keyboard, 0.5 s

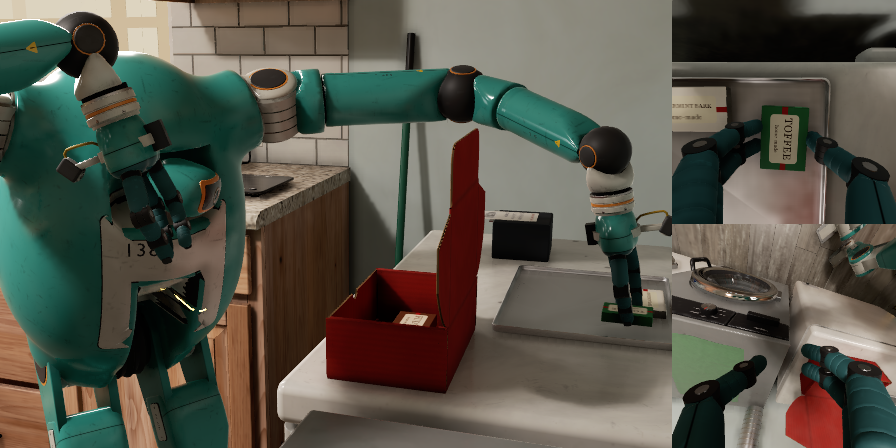R -190 229 893, 35 94 -4, 1 4 100, 37, tips 0 -28 145, 12 27 146, -12 27 146. L 426 394 1143, 19 98 -5, -37 3 -93, 45, tips 0 31 145, 12 -31 146, -12 -31 146. Base. Camera 435, 0 23 97, 100 1 0

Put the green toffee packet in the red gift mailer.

L> a62 r44 w71 k1 e12 l8 x15
